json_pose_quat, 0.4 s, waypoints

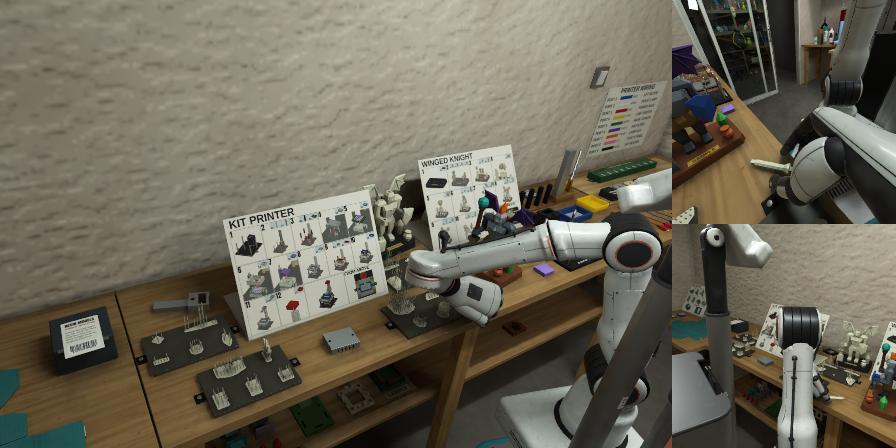R 360 196 26, 52 -37 -77, -58 -82 0, 22, tips 21 36 176, 22 98 178, 9 61 105, -14 57 94, -30 55 84. Base. Camera -536 864 853, 83 -23 -51, -23 -97 6
{"arm": {"position": [0.360, 0.196, 0.026], "rotation": [0.101, 0.896, -0.286, 0.325], "gripper": 0.022, "thumb": [0.021, 0.036, 0.176], "index": [0.022, 0.098, 0.178], "middle": [0.009, 0.061, 0.105], "ring": [-0.014, 0.057, 0.094], "little": [-0.030, 0.055, 0.084]}, "base": [0.000, 0.000, 0.000]}

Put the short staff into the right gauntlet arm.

{"arm": {"position": [0.359, 0.196, 0.018], "rotation": [0.099, 0.897, -0.285, 0.322], "gripper": 0.018, "thumb": [0.021, 0.040, 0.176], "index": [0.021, 0.093, 0.178], "middle": [0.008, 0.062, 0.105], "little": [-0.030, 0.056, 0.084]}}
